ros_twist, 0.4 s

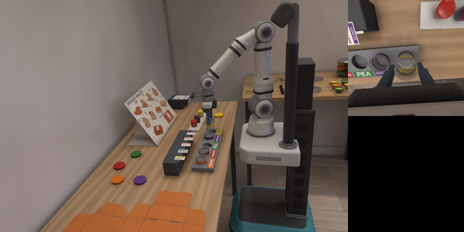R 331 116 99, 0 0 -100, 3 -100 0, 52. Base. Camera 47 1439 730, 32 -86 -39, -95 -29 -13

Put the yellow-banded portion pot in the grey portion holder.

twist: {linear: {x: -0.001, y: -0.001, z: -0.026}, angular: {x: 0.00, y: 0.00, z: 0.00}}
gripper: {position: 0.050}
cmd_vel: {linear: {x: 0.000, y: 0.000}, angular: {z: 0.000}}
